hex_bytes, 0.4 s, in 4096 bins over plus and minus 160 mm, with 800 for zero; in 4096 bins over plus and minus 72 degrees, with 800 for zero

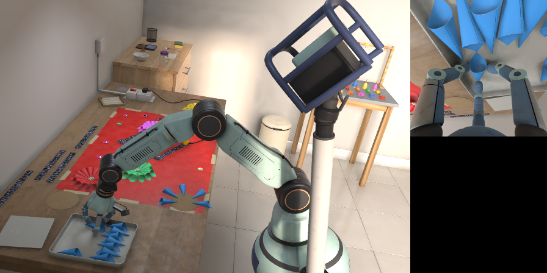R -260 948 1105, -20 98 7, -76 -11 -65, 37, tips 0 -27 147, 23 13 146, -23 13 147. Base. Camera 1722, 6 45 89, 99 -13 0

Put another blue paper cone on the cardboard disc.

8007FA7FA801800808C318008278037D97E77F2800800800800800800
